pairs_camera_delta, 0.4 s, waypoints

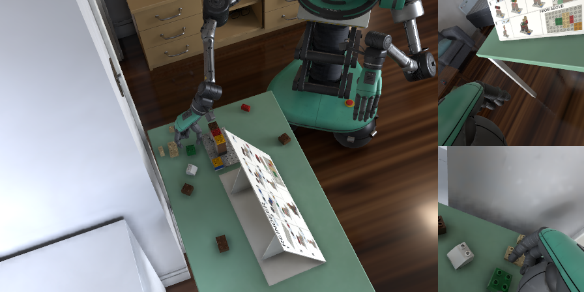R -104 -9 1787, 13 72 68, -98 21 -4, 28, tips 15 17 124, 15 77 125, 6 43 74, -10 40 66, -22 39 60. L 470 -143 1699, 8 53 84, 27 -83 49, 96, tips 15 12 123, 21 -106 124, 4 -106 125, -13 -107 122, -28 -104 102. Base. Camera 1546, -8 -53 -84

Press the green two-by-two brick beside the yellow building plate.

R: position x=+2 y=+17 z=+27 grip=-11 thumb thumb_x=+0 thumb_y=+7 thumb_z=+0 index index_x=+0 index_y=-8 index_z=+0 middle middle_x=+0 middle_y=+0 middle_z=+0 ring ring_x=+0 ring_y=+0 ring_z=+0 little little_x=+0 little_y=+0 little_z=+0 | L: position x=+0 y=+0 z=+0 | base forward=+0 left=+0 turn_left=+0.0
